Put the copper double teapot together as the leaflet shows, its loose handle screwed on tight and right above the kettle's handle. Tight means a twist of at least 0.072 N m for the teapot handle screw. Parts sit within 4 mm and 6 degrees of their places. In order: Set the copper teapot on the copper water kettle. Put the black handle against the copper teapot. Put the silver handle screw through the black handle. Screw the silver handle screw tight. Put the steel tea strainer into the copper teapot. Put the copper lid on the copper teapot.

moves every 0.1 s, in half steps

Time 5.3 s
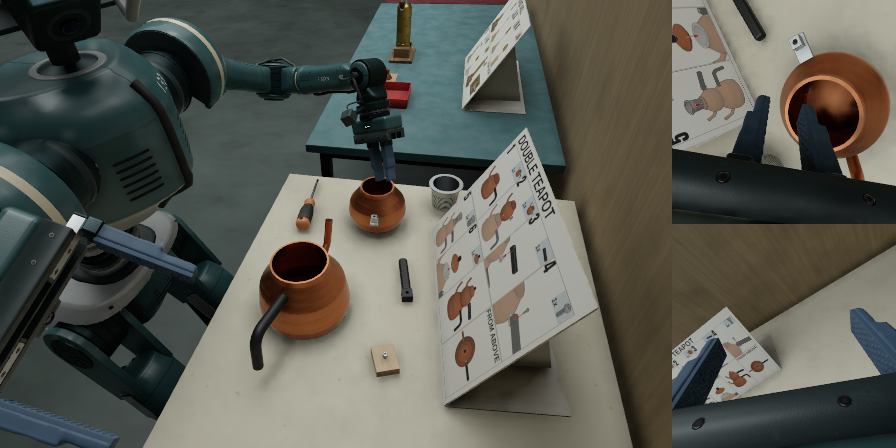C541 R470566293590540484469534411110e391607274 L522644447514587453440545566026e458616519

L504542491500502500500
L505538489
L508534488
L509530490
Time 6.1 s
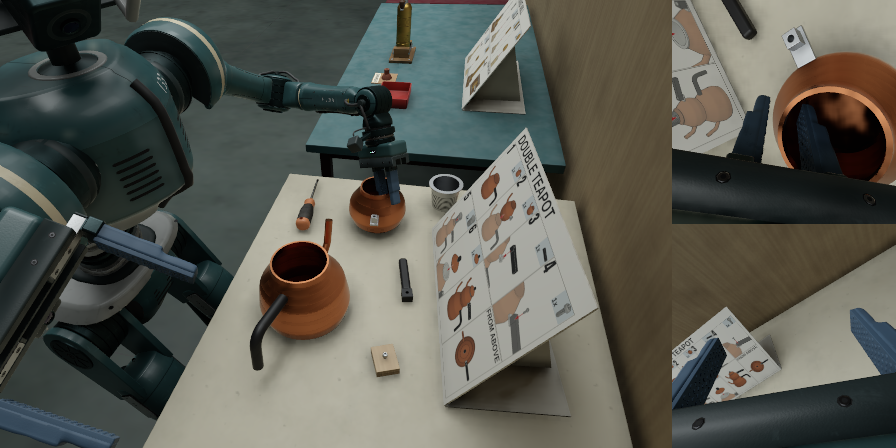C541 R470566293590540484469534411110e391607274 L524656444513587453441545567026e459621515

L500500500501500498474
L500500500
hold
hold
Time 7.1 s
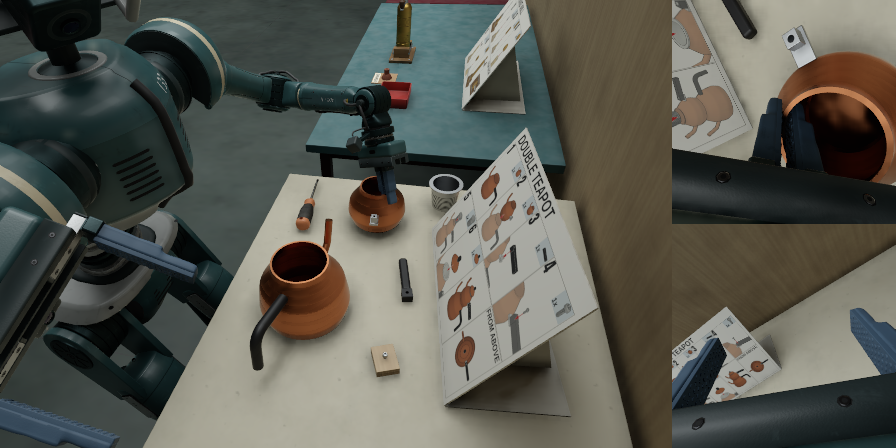C541 R470566293590540484469534411110e391607274 L524655444514587453441545567006e459621515

L492430483500502500500
L482418462500504500500
L474414442500506500500
L468418430500508500500
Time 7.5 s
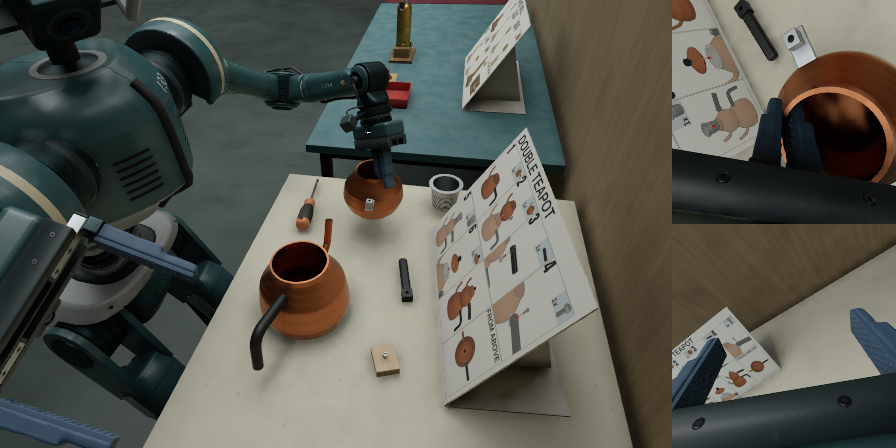C541 R470566293590540483469534411110e391607274 L521639437513588453443545569006e465619512

L463424419499510502500
L461430415499510502500
L460434413500510500500e564502430
L459436410500512500500e567486429
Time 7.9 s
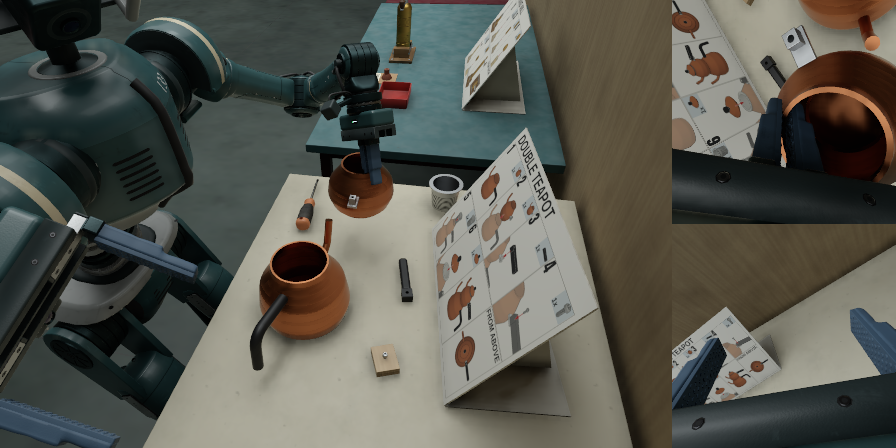C541 R470566293590540483469534411110e391607274 L513624420509588453447545572006e478619500

L456442408500512500500e566466434
L456446408500510500500e564450437
L455450407500510500500e558458428
L454456404499512502500e553454422
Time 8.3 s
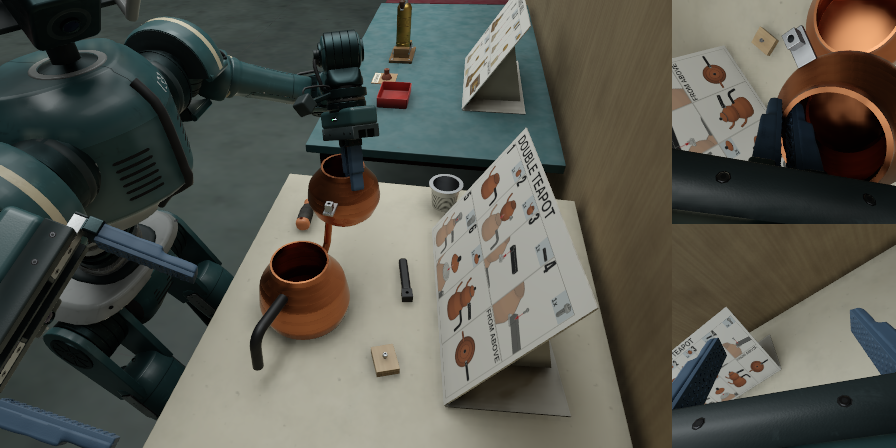C541 R470566293590540483469534411110e391607274 L504613400506588452453545576006e492610485

L452466400499510502500e545456419
L455480402500508500500
L458504409500508500500
L465528423500508500500
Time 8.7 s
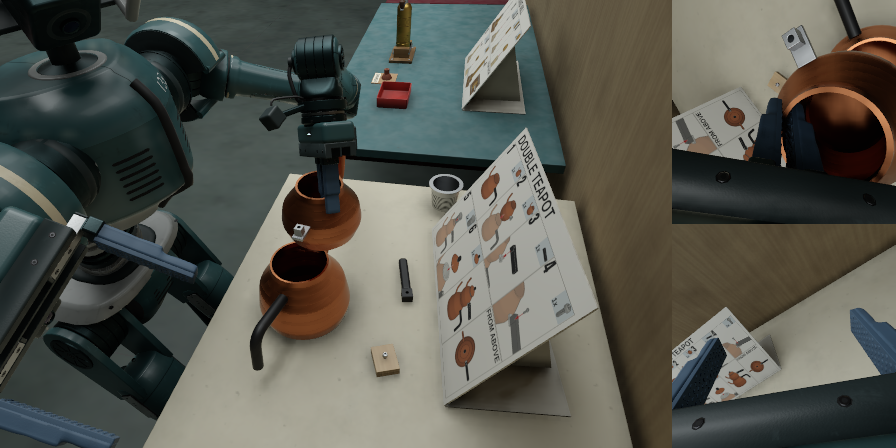C541 R470566293590540483469534411110e391607274 L496609382503588452458545579006e499604467

L480540455
L491540482
L499524497499502502500
L500508500
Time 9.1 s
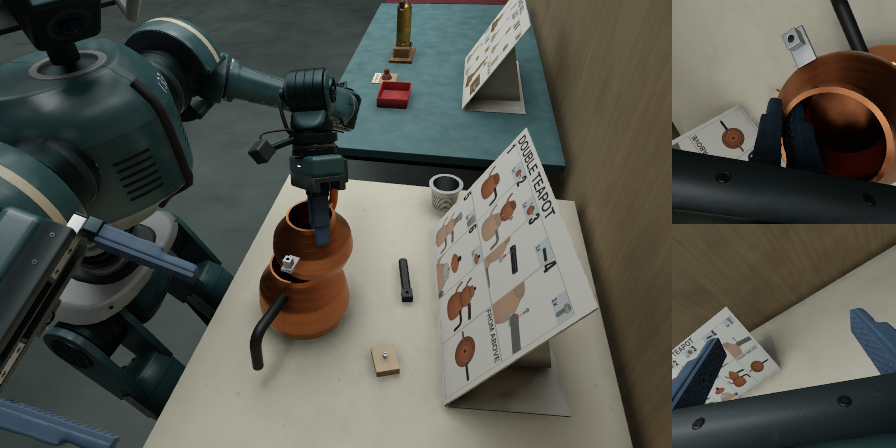C541 R470566293590540484469534411110e391607274 L492617373501587451460545580006e498608464

hold
hold
L488504514
L472508527
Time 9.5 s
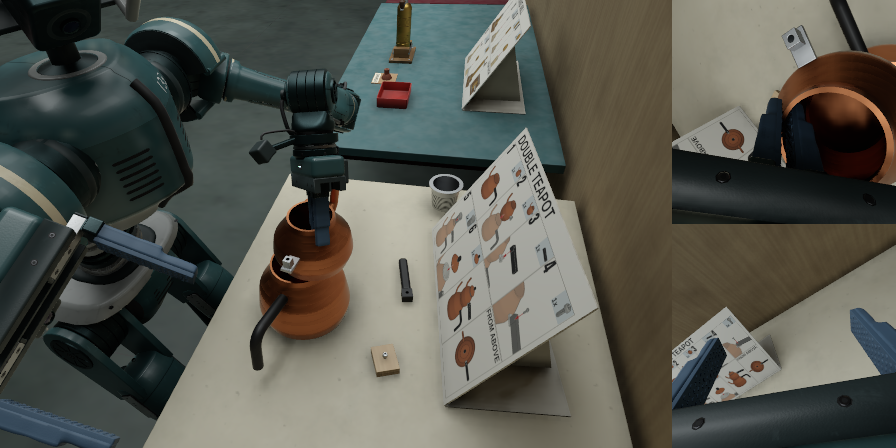C541 R470566293590540484469534411110e391607274 L491617374501587451460545580006e498608465

L465512534
L465514534
L474522524
L487526513
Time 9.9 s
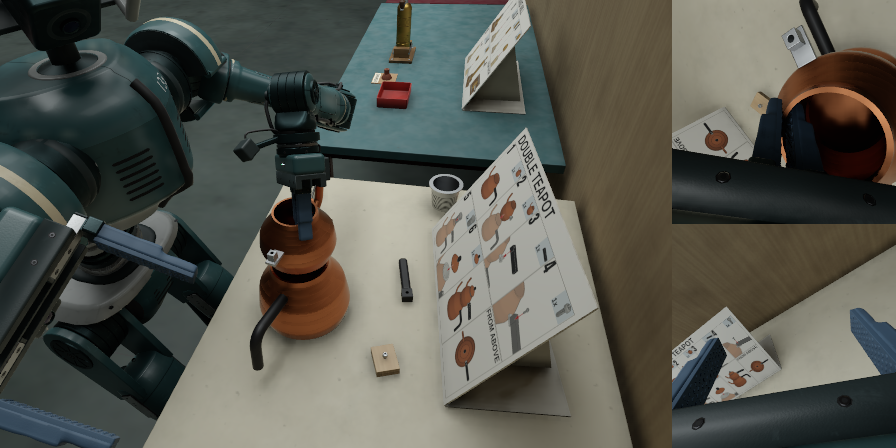C541 R470566293590540484469534411110e391607274 L484621381501587451460545580006e496612471

L495526504502502501500
L500524500
L500522500
L500520500
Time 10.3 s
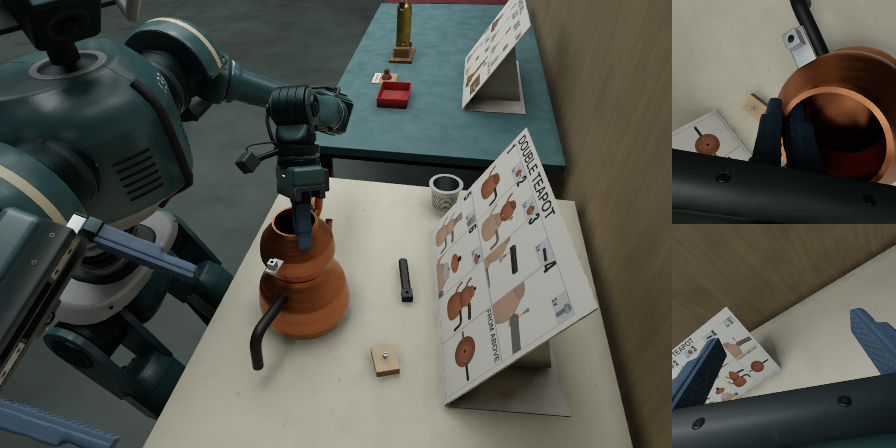C541 R470566293590540484469534411110e391607274 L484626381500587451461545580006e494614473

L500512500
hold
hold
hold
L502502501
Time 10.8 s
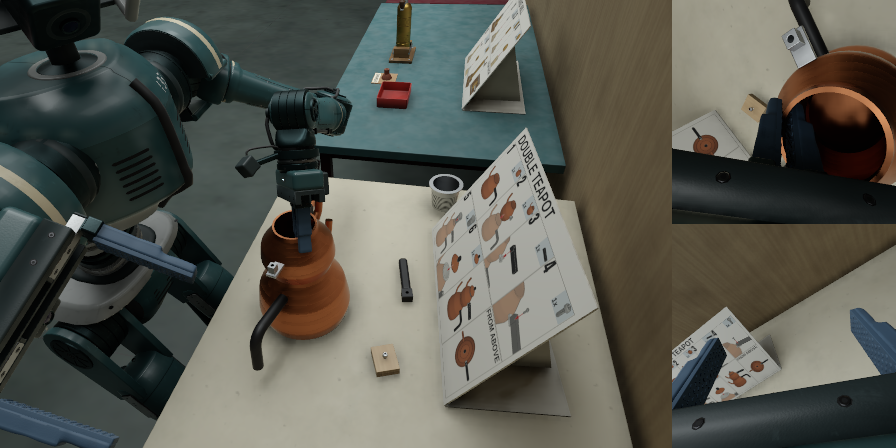C541 R470566293590540484469534411110e391607274 L483627381501587451461545580006e494615473

L502502501500500500517
hold
hold
hold
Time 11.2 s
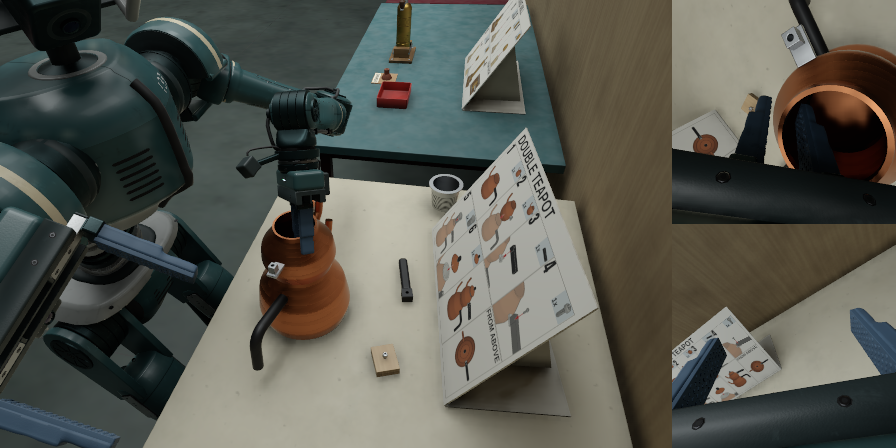C541 R470566293590540484469534411110e391607274 L484628381501587451461545580023e494615473

hold
hold
L493476510
L491454520502498501523
L494444527502486501500
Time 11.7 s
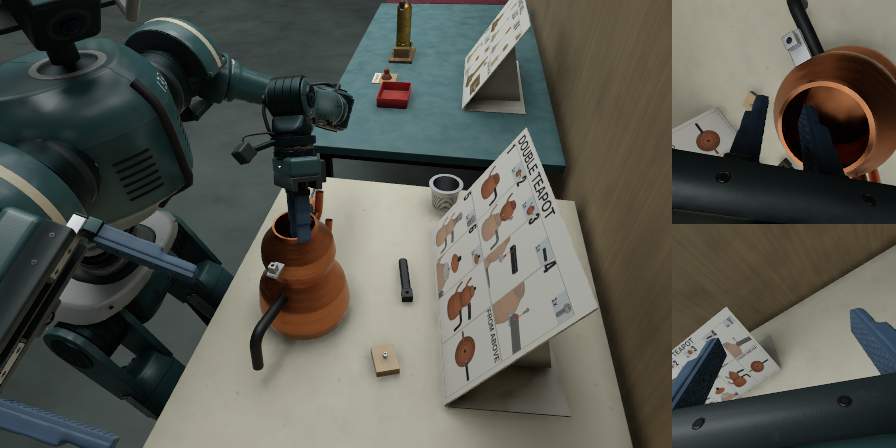C541 R470566293590540484469534411110e391607274 L483622384501588452460545580033e495613473

L502446526502472504500e513476492
L515454520502458504500e514468493
L530464516503450507500e518450502
L539476514503446507500e517446511
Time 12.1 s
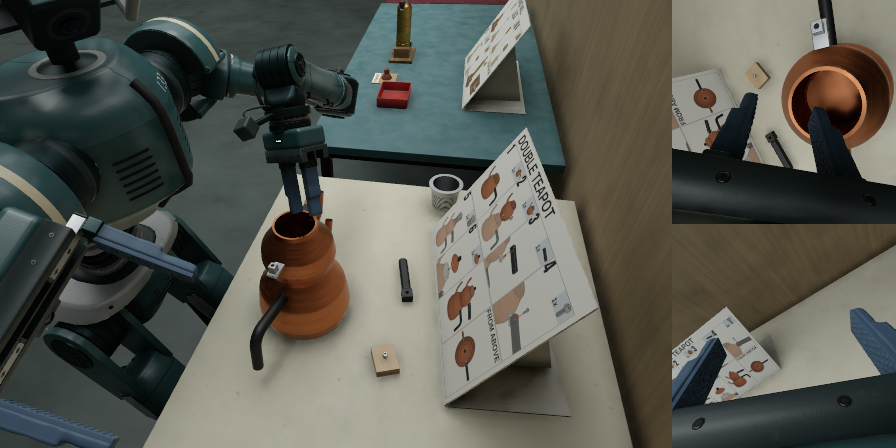C541 R470566293590540484469534411110e391607274 L487613388513589455435542564046e498605473

L543482512503446507500e515446510
L542490509500446507500e510452507
L543494507500446507500e509454508
L542498506500446507500e507466500
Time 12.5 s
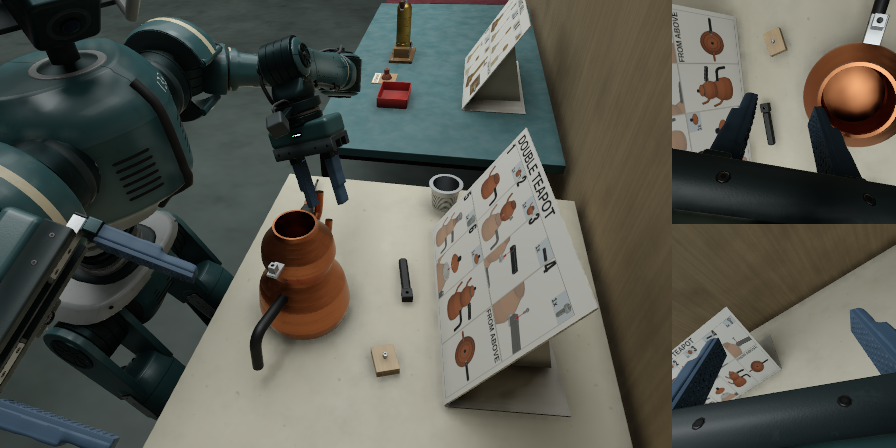C541 R470566293590540484469534411110e391607274 L496611390525590464414537534046e500595475

L540498505500446507500e508466496
L537502506498446506500e506468494
L537504506498446506500e506474492
L534508506496446507500e503472495
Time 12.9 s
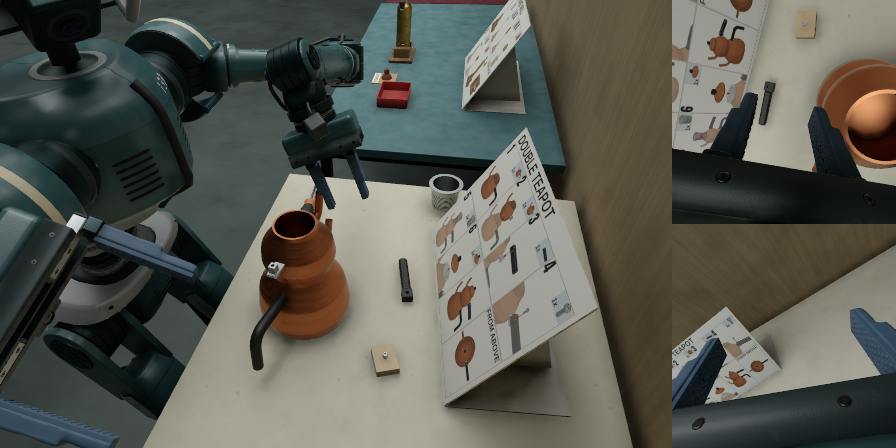C541 R470566293590540484469534411110e391607274 L504611391532591474406533497046e502588474

L534510506496446507500e503472492
L534510506495446504500e503470492
L531512504495446504500e503476488
L529514503495446504500e503478488
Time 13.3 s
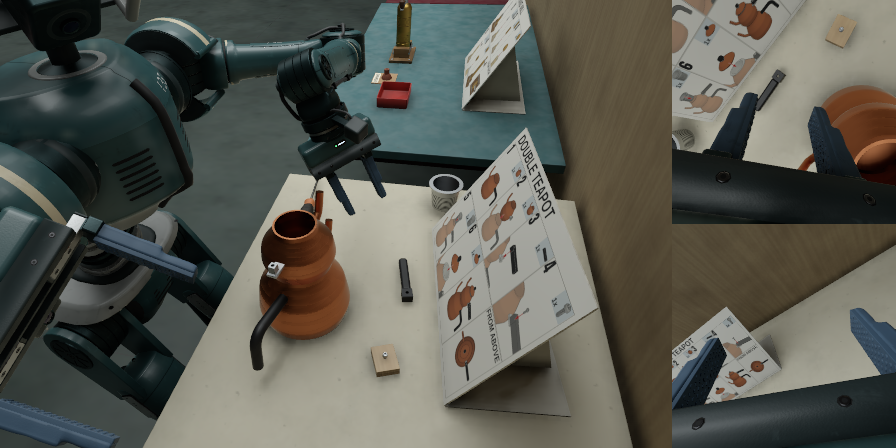C541 R470566293590540484469534411110e391607274 L510614392538592485413529459046e502583472

L528516505494446506500e503478488
L528518505493446503500e503486485
L525518505493446503500e502496482
L524518504493446503500e502488479
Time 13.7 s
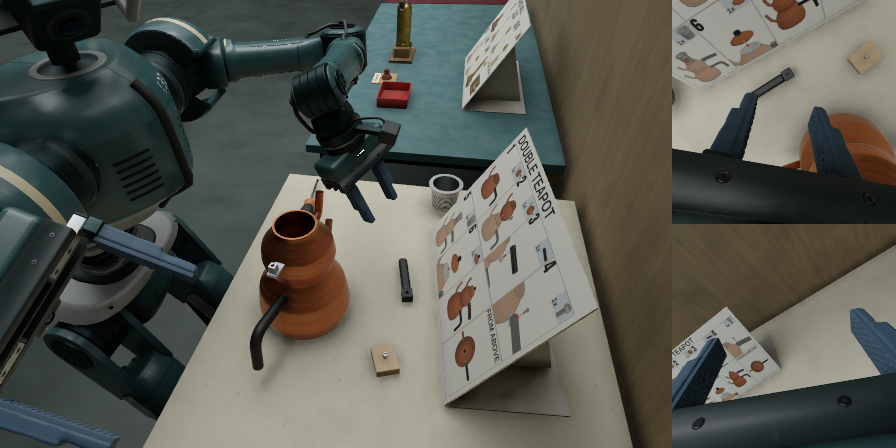C541 R470566293590540484469534411110e391607274 L516618393539592496435524428046e503580469

L524520504493446503500e502490482
L521522505493446500500e502490479
L519524503493446500500e501486484
L519524503494446498500e502492479
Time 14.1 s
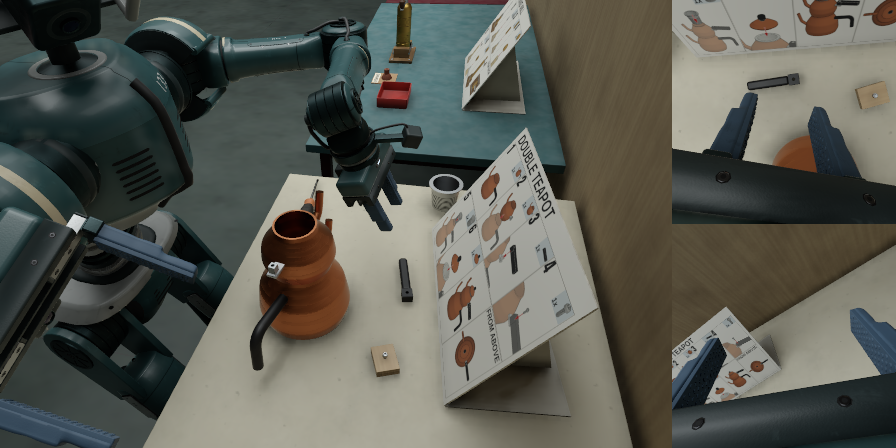C541 R470566293590540483469534411110e391607274 L521622394538592507469520407046e503577465

L518524505494446498500e502504479
L515526503492446497500e501492481
L515528503492446497500e501494481
L515526503492446497500e501506477
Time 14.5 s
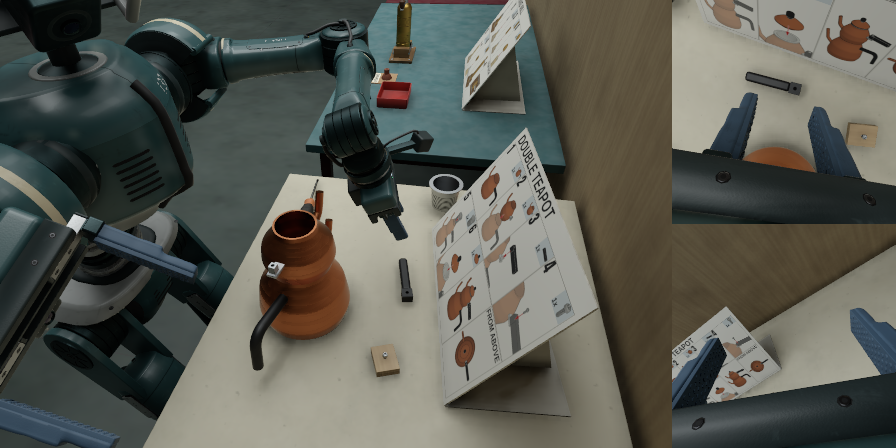C541 R470566293590540484469534411110e391607274 L524628395535592517507516401046e504576461

L512528503495446497500e501514474
L512532503495446497500e500500476
L511530502496446495500e500500476
L511528502494446494500e500508476
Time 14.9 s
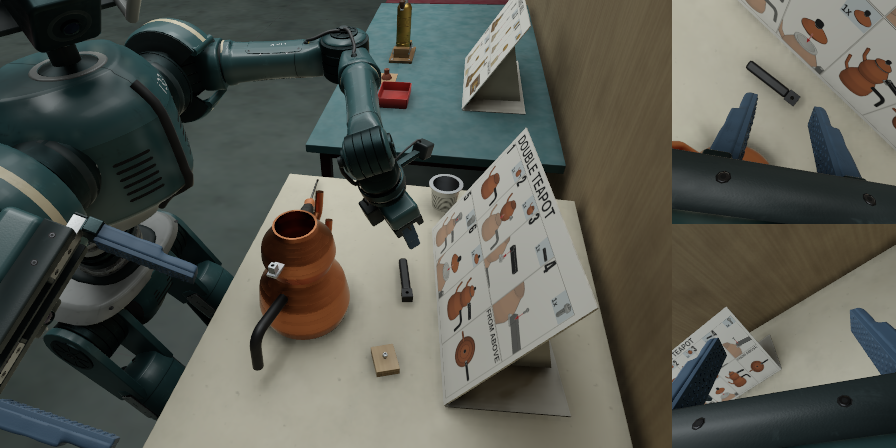C541 R470565293590540484469534411110e391607274 L527634395529592527546512412046e504578456

L508534503496446495500
L508536503497446493500e498516477
L505536503497446493500e499502473
L503536502497446493500
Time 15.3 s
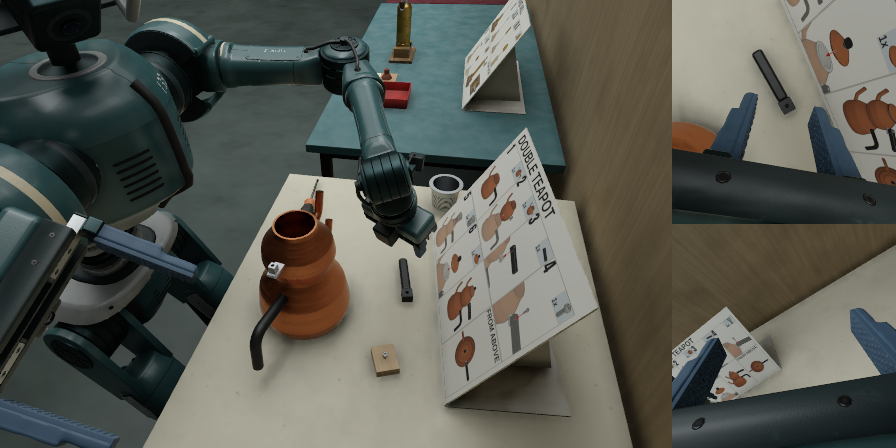C541 R470566293590540484469534411110e391607274 L528642396520591535577507436046e503580450

L505536503497446493500
L503540502500446493500
L502542501500446493500
L499546502502448494500
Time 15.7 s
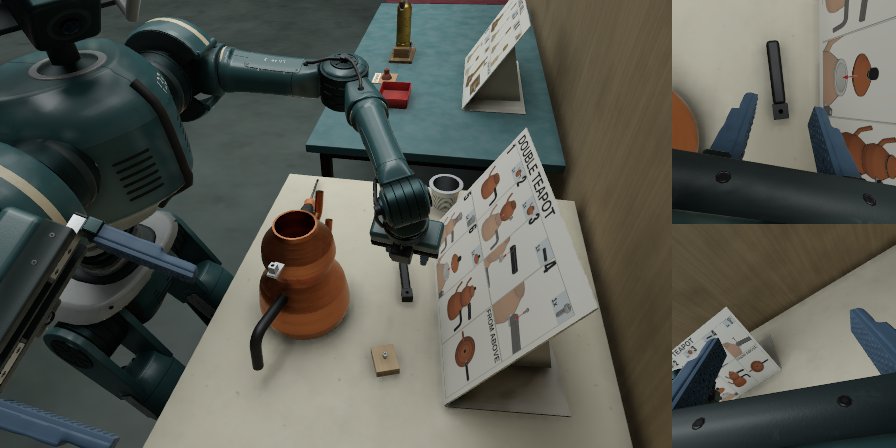C541 R470566293590540484469534411110e391607274 L528650396510591541596503471046e502586445

L499546502502450494500
L499540502502458494500
L497530501501470496500
L499516502501484498500
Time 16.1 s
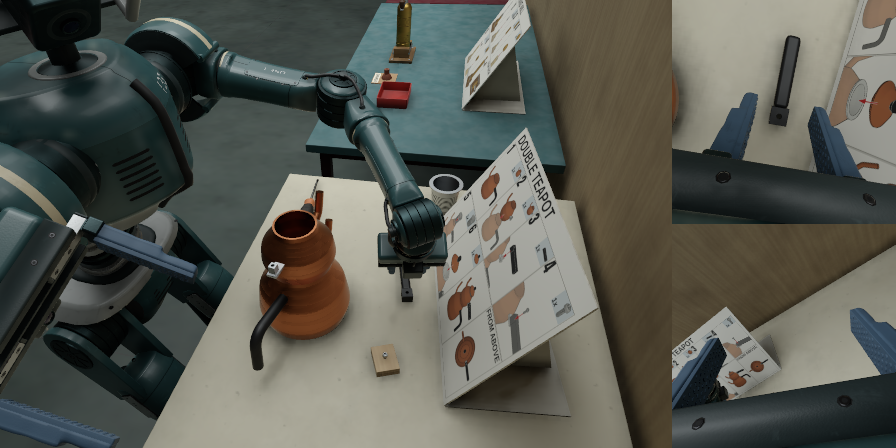C541 R470566293590540484469534411110e391607274 L528658397501590544600499498046e501591441

hold
hold
hold
L502514508
L502530518
